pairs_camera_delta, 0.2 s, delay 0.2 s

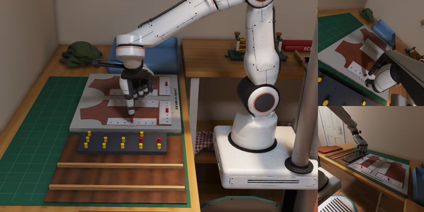R -96 8 1512, 3 92 38, 2 -38 92, 5, tips 21 47 177, 22 85 178, 9 62 106, -14 57 94, -31 55 84. Base. Camera 785, 1 -89 -46

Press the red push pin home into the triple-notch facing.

position x=+0 y=+4 z=+1 rotation rx=+0.5 ry=-1.1 rz=+1.7 grip=+1 thumb thumb_x=+0 thumb_y=+0 thumb_z=+0 index index_x=-1 index_y=+1 index_z=+0 middle middle_x=+0 middle_y=+0 middle_z=+0 ring ring_x=+0 ring_y=+0 ring_z=+0 little little_x=+1 little_y=-1 little_z=+0 | base forward=+0 left=+0 turn_left=+0.0
